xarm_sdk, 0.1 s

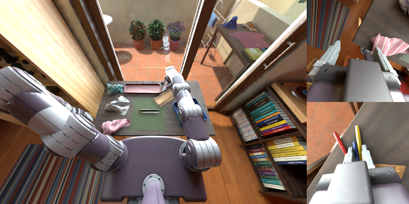R 698 -166 16, 26 -16 -95, -65 -75 -5, 25. L 262 463 131, 0 0 -100, 30 -95 0, 94. Base. Head 0 57. Camera 12 2 765, 54 0 -84, 0 -100 0
right.set_servo_cartesian([697.9, -166.0, 16.4, -177.2, -17.4, -41.8])
right.set_gripper_position(223)
left.set_servo_cartesian([261.7, 462.7, 131.2, -179.8, -0.1, 17.5])
left.set_gripper_position(850)
base.move(0.0, 0.0, 0.0)
head.move(0.0, 57.4)

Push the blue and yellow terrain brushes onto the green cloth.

right.set_servo_cartesian([698.1, -166.0, 15.6, -177.2, -17.5, -41.8])
right.set_gripper_position(187)
left.set_servo_cartesian([262.0, 462.5, 131.2, -179.7, -0.1, 17.5])
head.move(-0.1, 57.4)
